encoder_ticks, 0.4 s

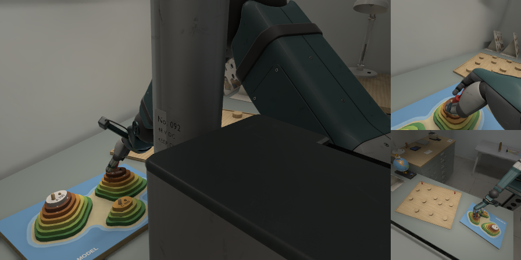R joints -79 46 94 -8 49, 164 688 102, -38 42 -83, 75 66 -1, 14, tips 15 27 125, 15 67 126, 7 43 74. Torso joints 598. Base. Camera -224 -1 541, 64 65 -40, 72 -70 3
1155,2568,3115,1959,2602,14,15,27,125,15,67,126,7,43,74,598,0,0,2048

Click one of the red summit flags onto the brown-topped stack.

1158,2561,3150,1875,2452,14,15,26,125,16,67,126,7,43,75,598,0,0,2048
